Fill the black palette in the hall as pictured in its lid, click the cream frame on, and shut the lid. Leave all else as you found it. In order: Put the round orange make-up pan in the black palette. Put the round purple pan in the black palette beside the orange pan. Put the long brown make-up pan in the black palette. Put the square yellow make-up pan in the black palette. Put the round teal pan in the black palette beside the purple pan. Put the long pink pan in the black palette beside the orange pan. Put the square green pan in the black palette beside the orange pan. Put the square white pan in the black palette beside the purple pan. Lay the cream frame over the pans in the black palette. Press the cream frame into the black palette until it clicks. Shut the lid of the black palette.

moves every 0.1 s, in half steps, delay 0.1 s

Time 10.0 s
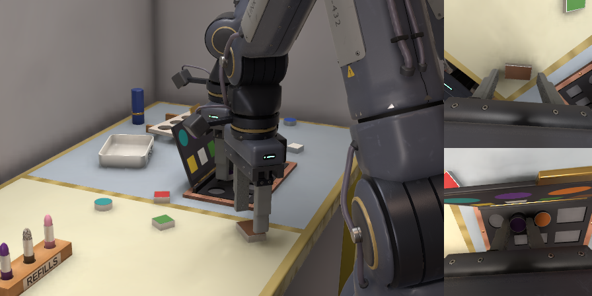C520 R503610518500600500539500592027e561502510 L511609474500600500466500594063e528495424

hold
hold
hold
L503502500
R503502500
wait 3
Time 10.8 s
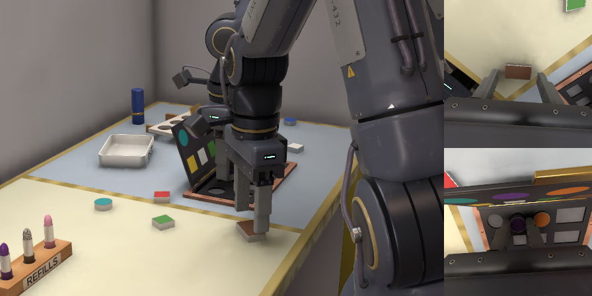C520 R503610519500600500538500592027e561502510 L511609474500600500466500594063e528495424

R500504497 L501510499
R500508497 L501518499500498500493
R500512497 L501522499
R501512499 L501520499
R501510499 L501514499
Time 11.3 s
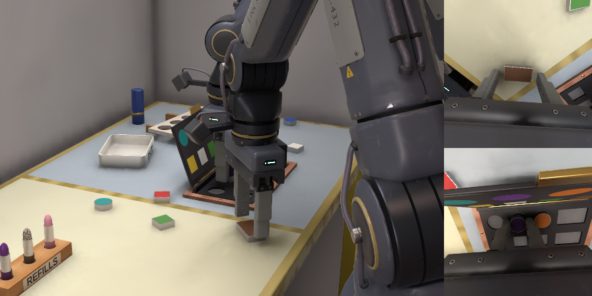C520 R503612519500600500538500592027e560503510 L511612474500600500465500594056e527496426

R501508499 L501508499
hold
hold
R500502500501500501510 L500502500500500500487
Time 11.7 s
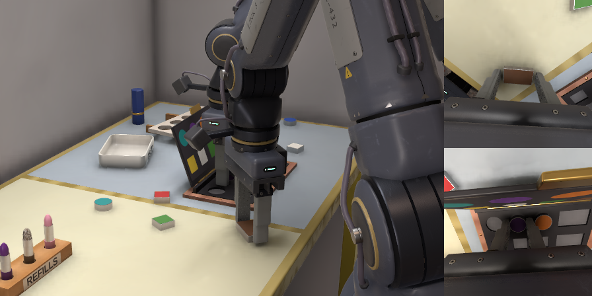C520 R503613519500600500539500592027e559503510 L511614474500600500465500594056e527497427

R500502500501500501503
hold
R501502499
hold
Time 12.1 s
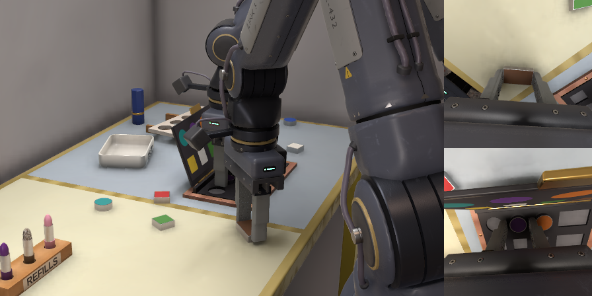C520 R503613519500600500539500592037e559503510 L511614474500600500465500594047e527497427

hold
R501500499 L501502499500500500496
R501490499
R501478499 L501500499
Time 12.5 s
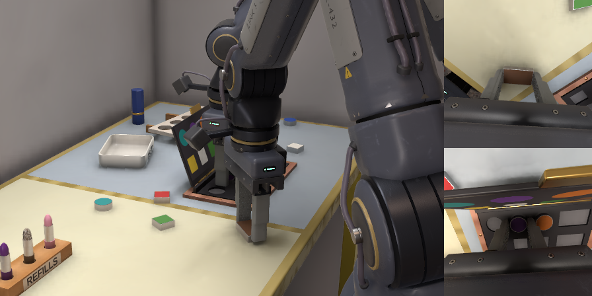C520 R503613519500600500539500592030e560503510 L511614474500600500465500594047e527497427

R501470501 L501490499
R505472510500500500511 L503478506501502501500
R511474532500502500500 L505470527501510501500
R517478557 L510468551499518501500
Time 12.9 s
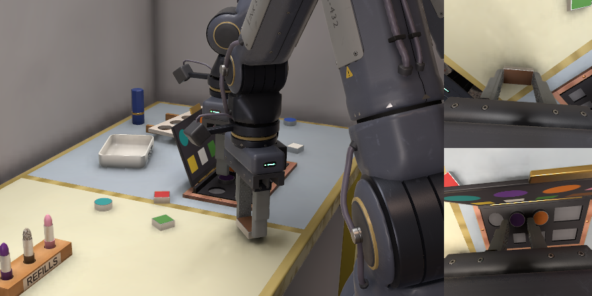C520 R503607520500600500538500592030e564501510 L512611475500600501466500594047e528496426

R524488580500504500500 L515476577499526501500
R528494595500506500500 L517486596500530500500
R530498602500506500500 L517496604500532500500
R530500602500506500500 L519500606501532499500
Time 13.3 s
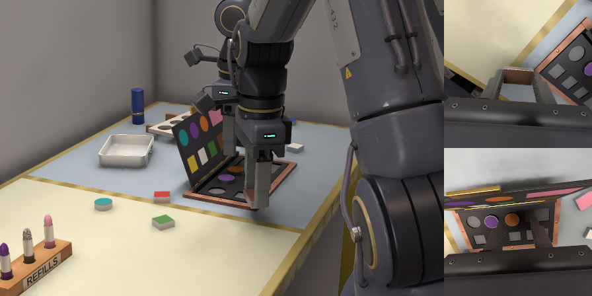C520 R508604537500600500542500591041e568502517 L514606492500600499484501599047e528501435

R532500604500506500500 L520502607501532499500
R530502602500506500500 L520502604501532499500
R529502601500504500500 L519502603501532501500
R530502602503504500500 L520504604501532501500
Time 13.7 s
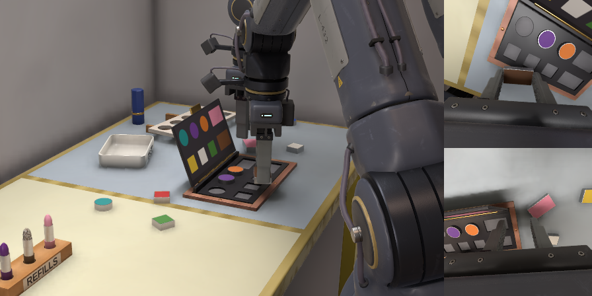C520 R513604556500600499545501589041e570505523 L518606511500600499504501600047e528508446

R530504600503506500500 L517508596501532501500
R529508598500506500500 L514512584503532500500
R524518583500504500500 L509518558501528499500
R519524562501504501500 L507520531501524499500
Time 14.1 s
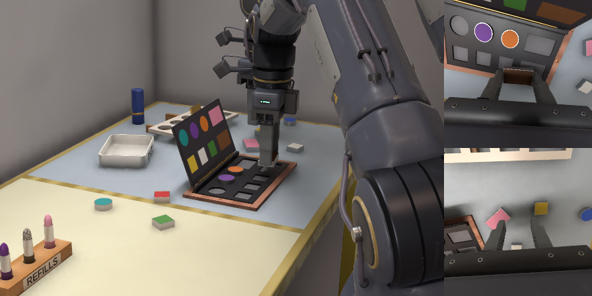C520 R520605580500600499548501588041e569512533 L521608533500600500530500595047e529524462

R511524535 L503516511501516501500
R505520510 L501510501501506501500
R500512497501500499500 L500506497
L500504497
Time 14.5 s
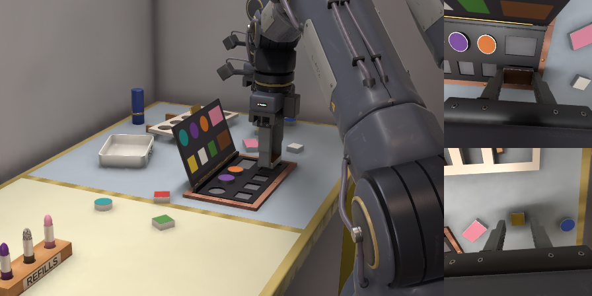C520 R522610587499600500550500587041e568515536 L522611536500600500539501592047e529526463

hold
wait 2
R500500497
L498500496
R498500496
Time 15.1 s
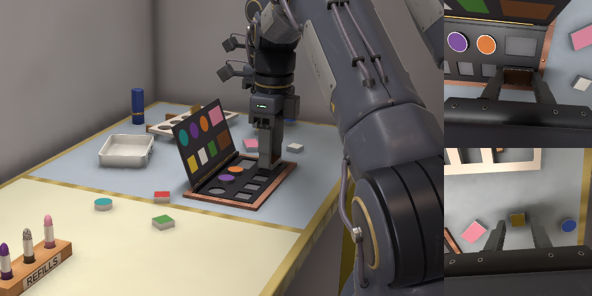C520 R522610587500600500550500587041e568515536 L522611536500600500539500592047e529526463

hold
hold
hold
R501506499 L503504497
R501514499500502500493 L504508498
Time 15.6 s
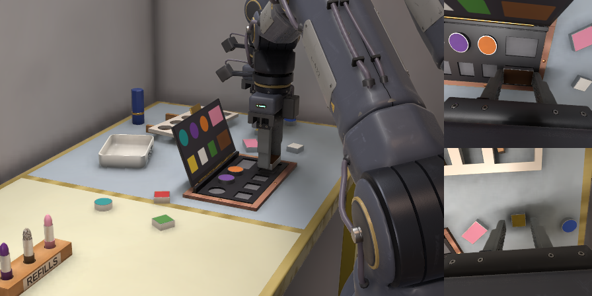C520 R521610586500600500550500587041e568515536 L522611536500600500539500592047e529526463

R501518499 L504510498
R501518499 L501512499
R501512499 L500510497
R500508497 L500508497
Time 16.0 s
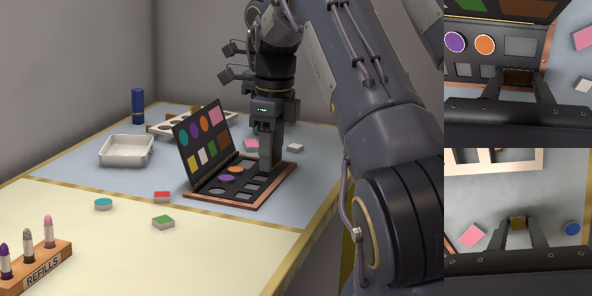C520 R522613586500600500551500586034e567516536 L522613536500600500539500592047e529527464

R500504497
hold
R501500499500500500487 L500504497500498500510
R501500499 L500504497500498500503
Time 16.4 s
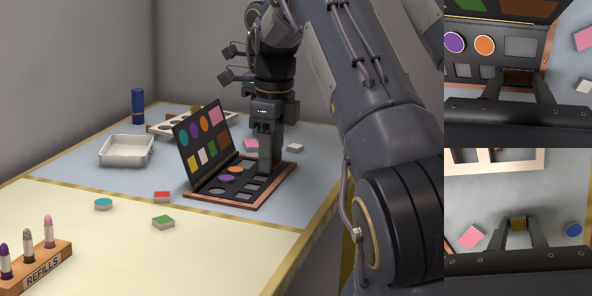C520 R522614586500600500551500586034e567517537 L522613536500600500538500592047e529527464

L500504497500500500500
hold
R501498496 L500502497
R503490494 L501488499
